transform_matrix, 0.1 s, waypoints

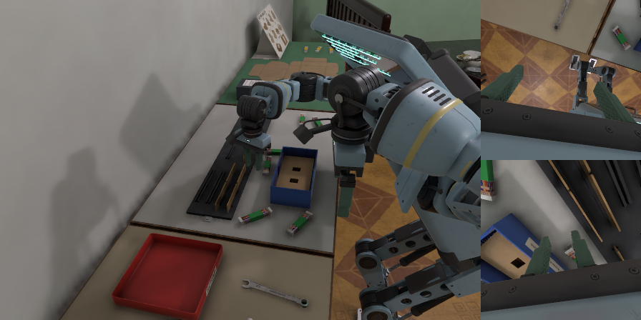R 553 -51 94, 0 -1 -100, 88 -48 0, 33. L 314 357 330, 0 0 -100, 0 -100 0, 110. Base. Camera 392 938 781, 17 -82 -55, -98 -18 -4
right matrix: 0.476 0.879 -0.004 0.553 0.879 -0.476 -0.015 -0.051 -0.015 0.004 -1.000 0.094; gripper: 0.033
left matrix: 1.000 0.001 0.001 0.314 0.001 -1.000 0.000 0.357 0.001 0.000 -1.000 0.330; gripper: 0.110
base: 0.000 0.000 0.000

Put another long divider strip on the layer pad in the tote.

right matrix: 0.103 0.995 -0.001 0.599 0.995 -0.103 -0.006 -0.039 -0.006 0.000 -1.000 0.084
base: 0.000 -0.001 0.000
